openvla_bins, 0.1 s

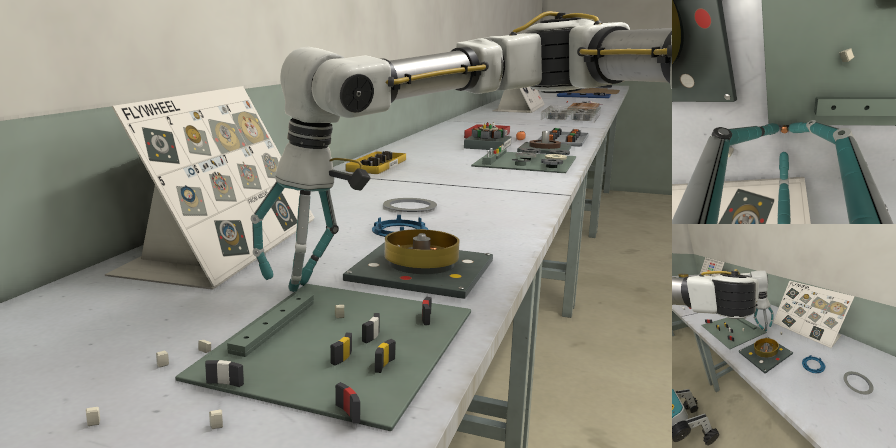R -63 80 1010, -12 94 32, -80 9 -59, 34, tips 0 -15 200, 14 8 199, -34 20 200. Base. Camera 356, 0 -96 -26

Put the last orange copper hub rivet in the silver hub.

128 128 128 128 128 128 55 128 128 128 128 128 128 126 128 128 128 128 128
